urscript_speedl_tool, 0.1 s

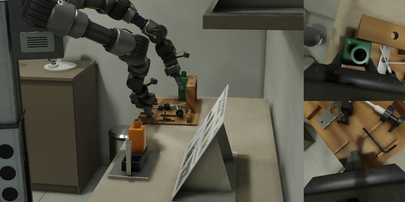R -20 709 2132, 26 89 38, 82 1 -58, 0. L 141 653 2405, 40 92 -4, -12 1 -99, 52. Camera 733, 0 29 96, 100 1 0

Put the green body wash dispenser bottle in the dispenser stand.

speedl(in_tool([0.000, 0.000, 0.000, 0.00, 0.00, 0.00]), a=5) # right
rq_move(243) # right
speedl(in_tool([-0.008, 0.016, -0.004, 0.00, 0.00, 0.00]), a=5) # left
rq_move(159) # left
